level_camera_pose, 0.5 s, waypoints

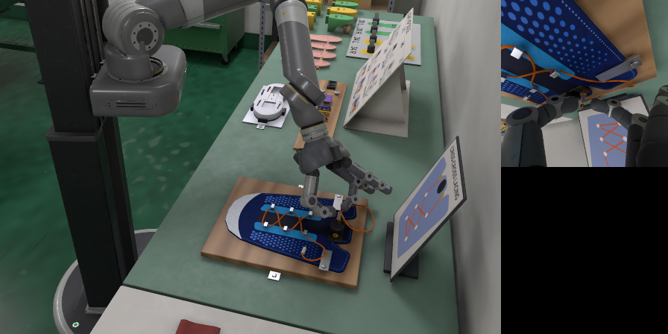R 217 719 867, 33 82 -47, 85 -4 52, 18, tips 0 -22 158, 30 125 157, 0 20 160, -30 123 158. Base. Camera 1566, 1 57 82, 100 -2 0
R554680467533582453585496552018t500500500i500500500m500500500r500500500 B500500500

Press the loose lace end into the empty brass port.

R553670465526588461590493543017m500499500r500502499
